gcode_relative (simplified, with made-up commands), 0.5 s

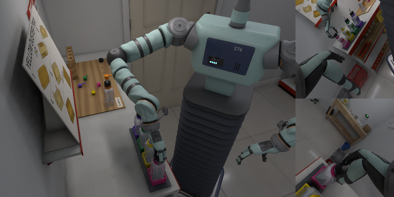R 476 -111 174, 0 -1 -100, 66 75 -1, 42, tips 13 12 105, 17 66 106, 3 66 105. L 337 210 182, 0 0 -100, -50 87 0, 81, tips 13 10 103, 18 -89 104, 3 -90 105. Base. Camera 934 70 879, -68 -34 -65, -46 89 1

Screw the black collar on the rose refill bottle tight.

T1 G91 G1 X0.0 Y0.5 Z1.1 A0.4 B-0.4 C52.6 S40.7
